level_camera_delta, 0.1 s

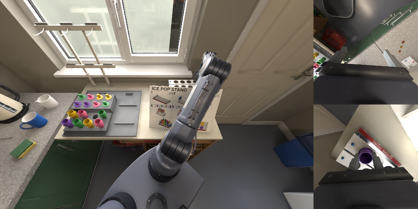R 330 569 635, 0 100 0, -71 0 -71, 37. L -591 365 -137, 0 100 0, -71 0 -70, 110. Base. Head -45 53. Camera 687, 0 80 61, 100 0 0

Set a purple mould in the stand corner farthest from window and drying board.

R500505500500500500463 L500500500500500500500 E501500
